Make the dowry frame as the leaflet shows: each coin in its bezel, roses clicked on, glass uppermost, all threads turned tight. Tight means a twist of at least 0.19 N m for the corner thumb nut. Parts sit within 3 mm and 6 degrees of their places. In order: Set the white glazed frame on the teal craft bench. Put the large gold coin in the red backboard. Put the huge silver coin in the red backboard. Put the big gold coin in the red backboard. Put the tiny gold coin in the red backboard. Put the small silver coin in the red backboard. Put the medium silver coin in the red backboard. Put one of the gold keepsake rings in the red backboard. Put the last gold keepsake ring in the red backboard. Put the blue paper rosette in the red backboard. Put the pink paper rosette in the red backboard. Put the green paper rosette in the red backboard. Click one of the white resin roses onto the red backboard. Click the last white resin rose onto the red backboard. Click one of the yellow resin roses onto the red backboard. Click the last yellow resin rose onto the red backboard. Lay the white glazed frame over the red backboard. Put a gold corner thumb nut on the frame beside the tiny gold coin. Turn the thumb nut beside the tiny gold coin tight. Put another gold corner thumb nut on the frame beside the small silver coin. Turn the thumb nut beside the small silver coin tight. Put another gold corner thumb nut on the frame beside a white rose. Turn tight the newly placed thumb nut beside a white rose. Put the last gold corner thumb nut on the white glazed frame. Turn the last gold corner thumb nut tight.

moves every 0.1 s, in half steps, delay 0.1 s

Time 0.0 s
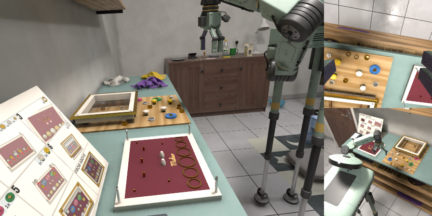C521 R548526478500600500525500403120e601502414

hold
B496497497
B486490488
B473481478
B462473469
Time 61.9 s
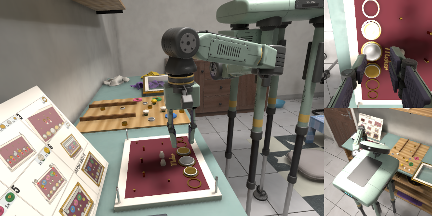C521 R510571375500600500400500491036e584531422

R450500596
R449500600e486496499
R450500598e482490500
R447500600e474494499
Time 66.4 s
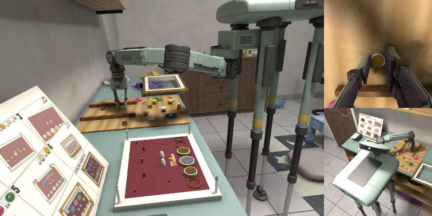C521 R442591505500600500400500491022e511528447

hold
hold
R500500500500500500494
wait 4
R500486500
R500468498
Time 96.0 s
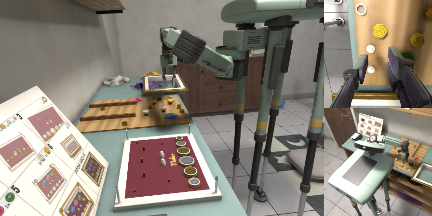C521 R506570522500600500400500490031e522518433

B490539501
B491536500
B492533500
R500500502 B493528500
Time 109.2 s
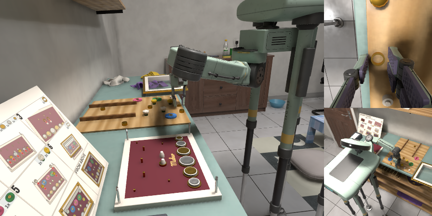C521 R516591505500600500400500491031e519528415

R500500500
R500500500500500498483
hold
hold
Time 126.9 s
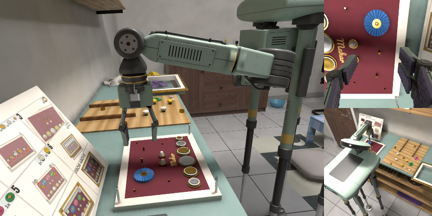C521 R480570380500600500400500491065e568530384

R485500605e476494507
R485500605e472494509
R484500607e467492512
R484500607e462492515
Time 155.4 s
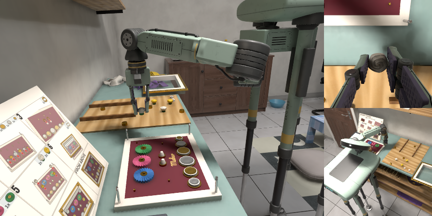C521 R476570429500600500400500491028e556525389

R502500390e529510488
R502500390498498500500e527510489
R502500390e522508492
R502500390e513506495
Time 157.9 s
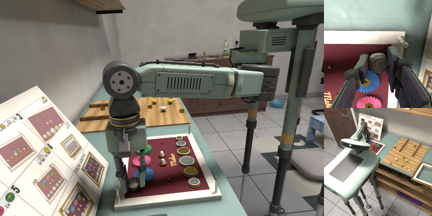C521 R478586351500600500400500490028e561538385

R500510500
R500510500
R500514500
R500512500
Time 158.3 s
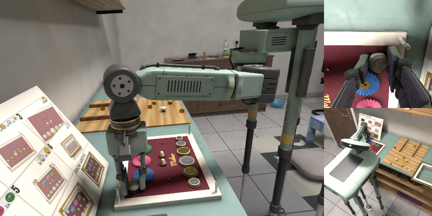C521 R478588351500600500400500490028e561539384

R500514500
R500518500
R500520500
hold
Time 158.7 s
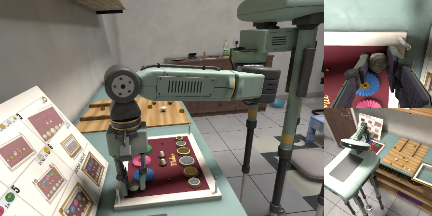C521 R478588351500600499400500490028e561540384

R498516500
R498512500
R498506500
R500502500e502490500
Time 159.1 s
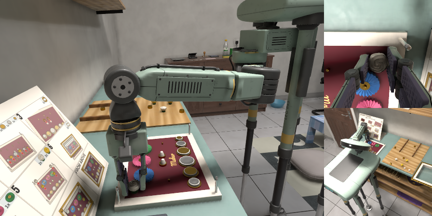C521 R478588351500600500400500490028e561540384

R500498500e502490500
R498496500
hold
hold
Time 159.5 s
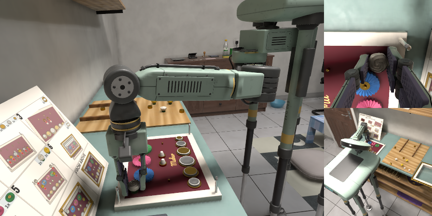C521 R478588351500600500400500490028e561539384

R500500500
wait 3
R500500500500500500510
hold
hold
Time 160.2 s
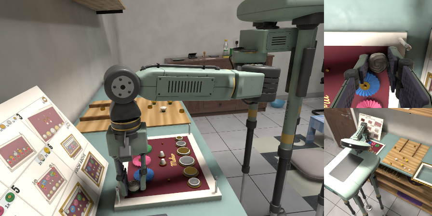C521 R478588351500600500400500490032e561539384

hold
R500494500
R500478500
R499458504
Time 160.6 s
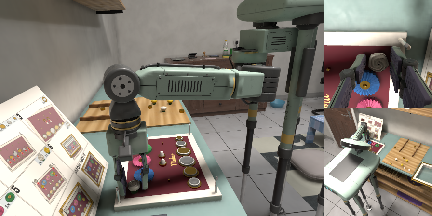C521 R478587351500600500400500490038e561539384

R502434513
R503426533
R509440565e524464501
R512460590e535472497
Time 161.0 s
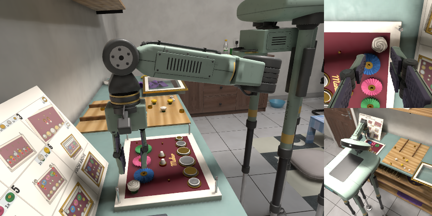C521 R478573357500600500400500490038e561533385

R516482603e538488493
R515496609e530496494
R514502611e521496496
R516502613e517496497
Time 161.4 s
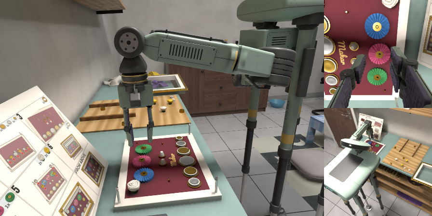C521 R481570379500600499400500490038e569529384

R516500613e508494500
R514500611e500494502
R514500613e491492504
R514500613e487490505
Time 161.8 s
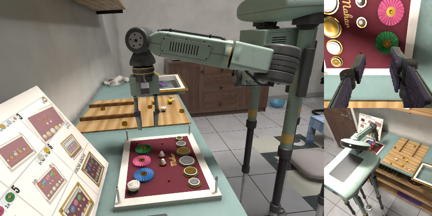C521 R485570403500600499400500490038e571528384

R514502613e482490507
R514502613e476488509
R513500615e469484512
R514500613e462484515
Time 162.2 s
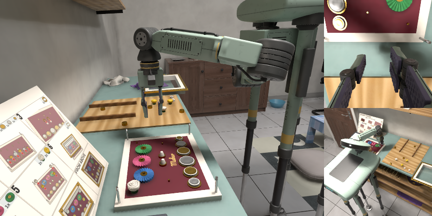C521 R488570427500600499400500490038e568525386

R514502611e458484518
R514502613e451482523
R514500613502502500500e447478528
R514500611e445476532
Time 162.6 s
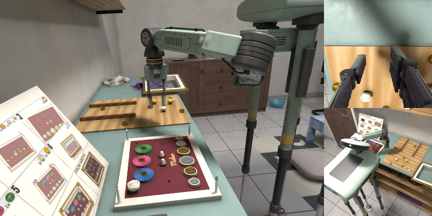C521 R491570451500600499400500491038e558520390

R514500611e434490536
R513502609e421512537
R513508609
R512518594
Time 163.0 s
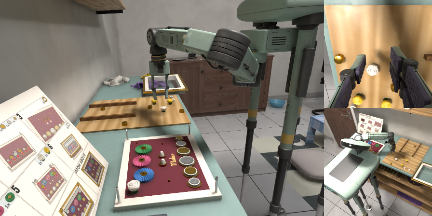C521 R494570475500600499400500491038e544518398

R509532565
R505538538
R501532516e489508506
R502520502e500504498
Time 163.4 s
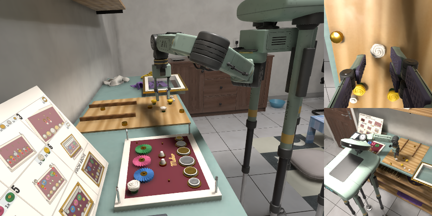C521 R496577488500600499400500491038e533519405

R500510498
hold
R500500500
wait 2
R498514500
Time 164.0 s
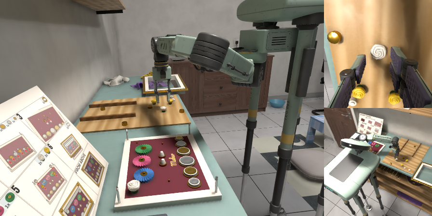C521 R496579488500600500400500491038e533520405

R498530500
R500542500
R500544500
R500536500e496512497
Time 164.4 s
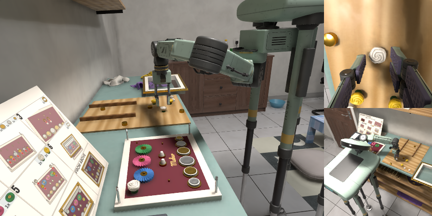C521 R496584488500600500400500491038e532522405

R500524500e498504500
R500512500500498500500
hold
hold
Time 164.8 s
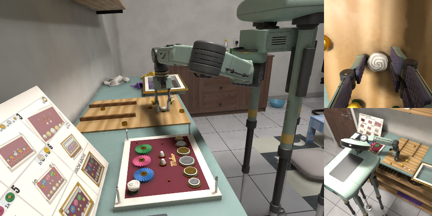C521 R496590488500600500400500491038e531524405

R500500500500500500462
hold
hold
hold
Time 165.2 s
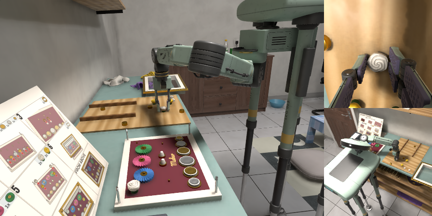C521 R496590488500600500400500490031e531524405

hold
hold
hold
hold
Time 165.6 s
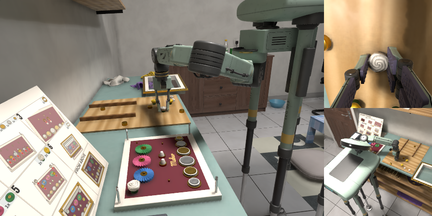C521 R496590488500600500400500490028e531524405

hold
hold
R500486500
R498466500
R497440493
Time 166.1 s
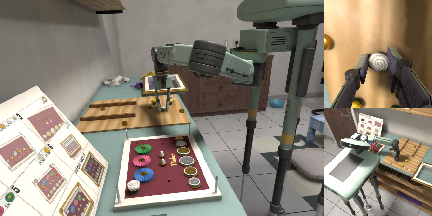C521 R496588488500600500400500490028e531524405

R495424483e524470495
R486426456e536474483
R478440428e547490469
R472466409e551508461
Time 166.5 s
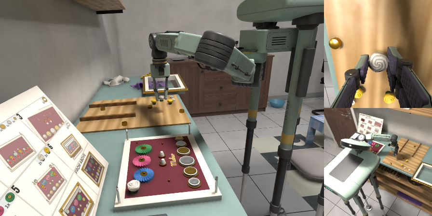C521 R494573481500600500400500490028e536519403

R470488398e551520459
R469498394e548522463
R469500394e545518468
R469502394e540518473
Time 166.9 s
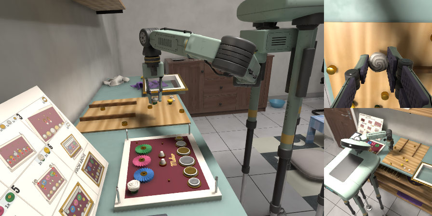C521 R487570459500600501400500490028e547522395

R468502396e535520477
R469500394e530518482
R470500396e523514486
R469502394e518512489
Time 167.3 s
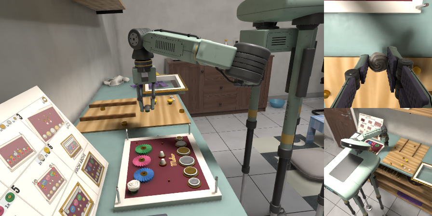C521 R480570436500600500400500490028e555527389

R468506398e514514491
R470520406e507514493
R474538417
R484552446
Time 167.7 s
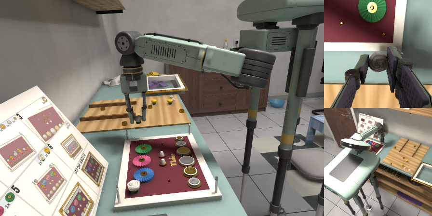C521 R474573415501600501400501490028e557530387

R491558474
R497546493
R498530500
R500514502
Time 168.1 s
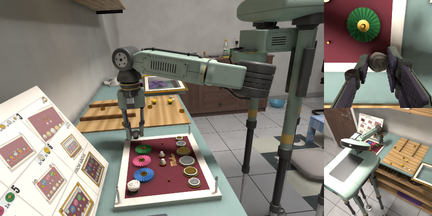C521 R472583409500600500400500490028e558536386

hold
hold
R500500500
Re502494500
R500504500
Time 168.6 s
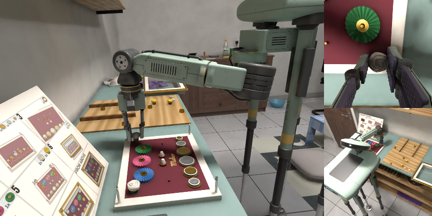C521 R472584410500600500400500490028e558537386

R502506500
R502508500
R500508500
R500510500
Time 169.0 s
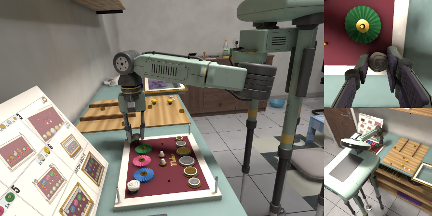C521 R472586410500600500400500490028e559537385

R500510500
R500510500
R500514500
R500512500
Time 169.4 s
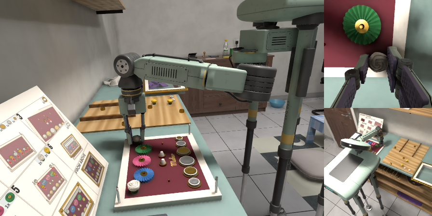C521 R472588410500600500400500490028e559538385

R500514500
R500518500
R500520500
R500520500
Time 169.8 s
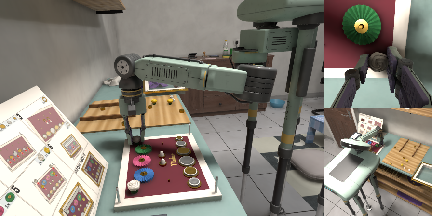C521 R472588410500600500400500490028e559539385

hold
R500514500
R500510500
R500506500
R500500500
R500498500
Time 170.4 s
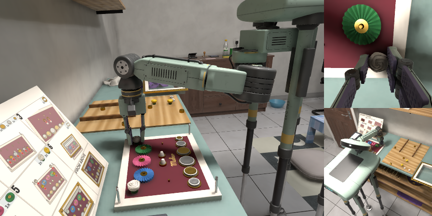C521 R472588410500600500400500490028e558539385

R500496500
hold
hold
R500500500
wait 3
R500500500500500500510
hold
hold
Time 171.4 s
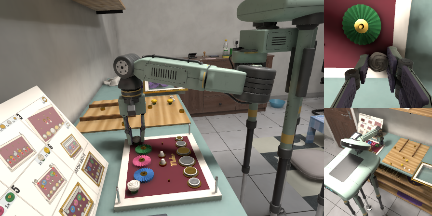C521 R472588410500600500400500490029e558539385

hold
hold
hold
R500494500
R500480500
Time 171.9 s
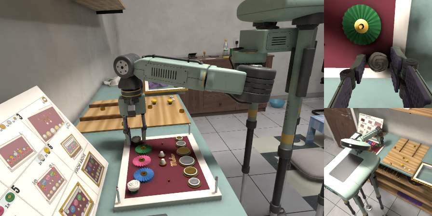C521 R472588410500600500400500490038e558539385

R502460502
R504436511
R508426530e496460509
R518438561e494460511
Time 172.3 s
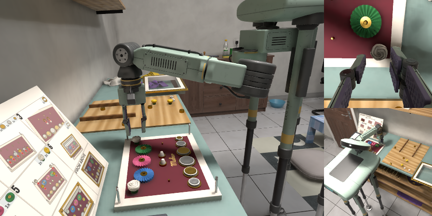C521 R473577412500600500400500490038e558536386

R526460583e494472509
R530482596e490482508
R532496602e486486509
R532500604e482488511
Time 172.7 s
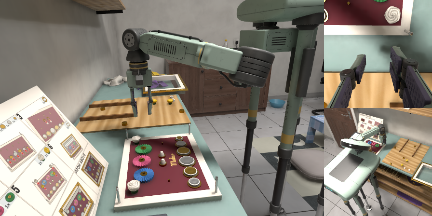C521 R479570430500600499400500490038e557529388

R531500606e475486513
R532500604e468486518
R532502604e465484521
R532502604e460482527
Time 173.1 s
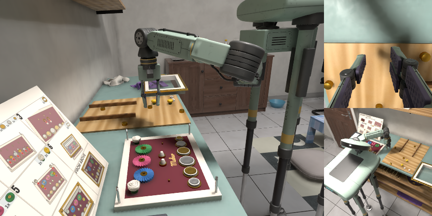C521 R485570450500600499400500490038e551526391

R532500602e457480530
R533500607e452478535
R532500604e449476543
R532500604e447476549
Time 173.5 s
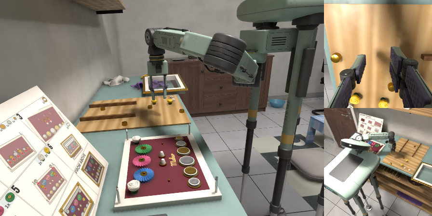C521 R493570475500600499400500490038e542521398

R532500604e441488551
R530500604e429508557
R530502602e432506564
R530508596e437506567
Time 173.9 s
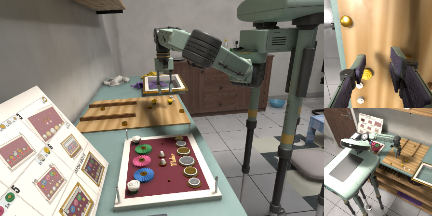C521 R500570498500600499400500490038e528518411

R526518583e441522561
R518532561e454528546
R511538537
R505530515
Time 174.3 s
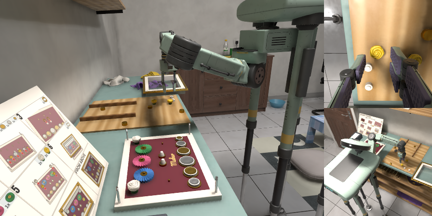C521 R505575514500600499400500490038e516521424

R502522502
R500510500
hold
hold
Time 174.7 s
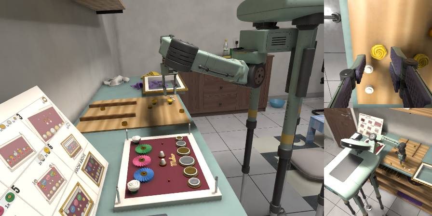C521 R505579515500600500400500490038e514523425

R498514500
R498530500
R500542500502502500500
R500544500
